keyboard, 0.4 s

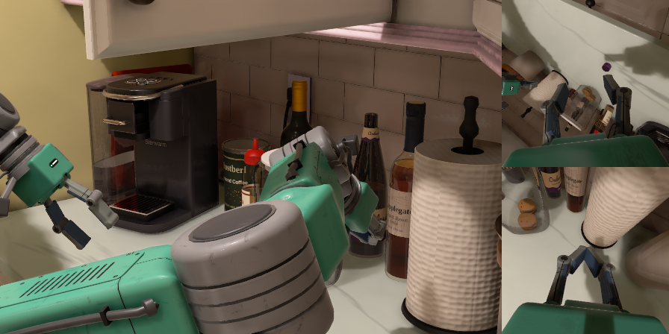R 163 384 965, 44 64 62, 81 1 -59, 0. L -226 386 995, 66 75 0, -69 61 40, 58. Base. Camera 560, 0 28 96, 100 1 0

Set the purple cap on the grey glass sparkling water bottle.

R> a8 r3 w8 k1 L> a8 r1 w8 k1 B 15 37 3.9
